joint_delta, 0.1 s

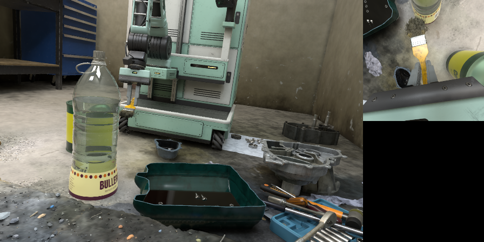R joints -4 30 4 139 -4 -4 -4, 603 -66 231, 26 7 -96, 25 -97 0, 15. Torso joints 40. Camera 1475 327 390, -95 -22 -22, -24 96 11

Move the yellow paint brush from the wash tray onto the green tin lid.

R629481534544443460472485
